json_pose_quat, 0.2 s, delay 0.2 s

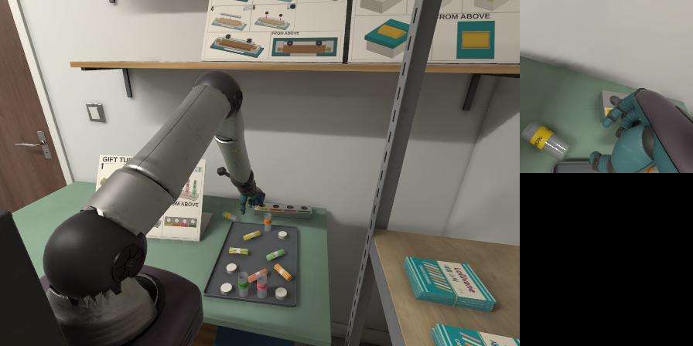R 708 -13 67, 8 20 -98, 96 -29 2, 23, tips 15 20 124, 15 73 126, 7 43 74, -10 40 66, -21 39 59. Base. Camera -158 -270 612, 89 21 -40, 23 -97 1
{"arm": {"position": [0.708, -0.013, 0.067], "rotation": [0.056, -0.798, -0.593, -0.092], "gripper": 0.023, "thumb": [0.015, 0.020, 0.124], "index": [0.015, 0.073, 0.126], "middle": [0.007, 0.043, 0.074], "ring": [-0.010, 0.040, 0.066], "little": [-0.021, 0.039, 0.059]}, "base": [0.000, 0.000, 0.000]}

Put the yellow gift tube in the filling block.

{"arm": {"position": [0.707, 0.052, 0.054], "rotation": [0.154, -0.798, -0.534, -0.234], "thumb": [0.015, 0.020, 0.125], "middle": [0.007, 0.044, 0.075]}}
